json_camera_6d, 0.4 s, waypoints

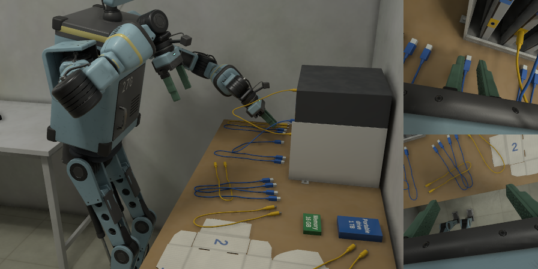R -60 -130 1388, 39 88 27, -24 38 -89, 110. L 288 -47 1890, 71 69 17, -16 39 -91, 22. Base. Camera 1632, -2 -92 -39
{"right": {"position": [-0.060, -0.130, 1.388], "rotation": [0.890, -0.285, -0.356, -0.236, 0.379, -0.895], "gripper": 0.110}, "left": {"position": [0.288, -0.047, 1.890], "rotation": [0.688, -0.618, -0.380, -0.156, 0.385, -0.909], "gripper": 0.022}, "base": [0.000, 0.000, 0.000]}

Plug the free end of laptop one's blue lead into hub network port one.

{"right": {"position": [-0.060, -0.130, 1.388], "rotation": [0.890, -0.286, -0.356, -0.236, 0.379, -0.895], "gripper": 0.110}, "left": {"position": [0.272, -0.008, 1.896], "rotation": [0.695, -0.650, -0.308, -0.047, 0.387, -0.921], "gripper": 0.022}, "base": [0.000, 0.000, 0.000]}
